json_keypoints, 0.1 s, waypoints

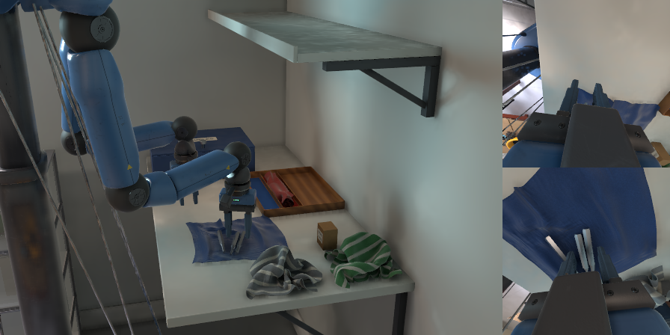R 413 -74 34, 0 0 -100, 91 -42 0, 42. L 314 127 61, 0 0 -100, 100 -7 0, 30. Base. Camera 65 -1323 709, 28 89 -35, 95 -30 -1
{"right": {"points": [413.8, -73.8, 153.7, 385.1, -61.1, 33.8, 441.5, -87.5, 33.7]}, "left": {"points": [314.3, 127.5, 181.1, 339.3, 125.3, 61.1, 289.2, 129.0, 61.1]}, "base": [0.0, 0.0, 0.000]}

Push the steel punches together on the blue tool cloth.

{"right": {"points": [411.2, -77.4, 142.8, 384.5, -65.3, 22.8, 437.1, -90.5, 22.7]}, "left": {"points": [314.8, 126.4, 181.1, 338.9, 124.8, 60.9, 288.9, 128.8, 61.3]}, "base": [0.7, 0.6, 0.000]}
